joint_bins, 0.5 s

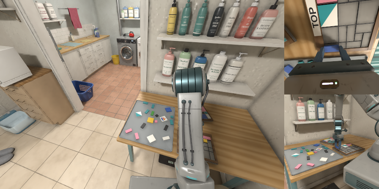R joints -7 38 -28 121 37 29 55, 469 -117 43, 1 0 -100, -97 23 -1, 49. Torso joints 486. Base. Camera 9 154 749, 78 4 -62, 5 -100 0

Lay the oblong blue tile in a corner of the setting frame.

132 133 133 127 132 124 124 107 128 128 128 128
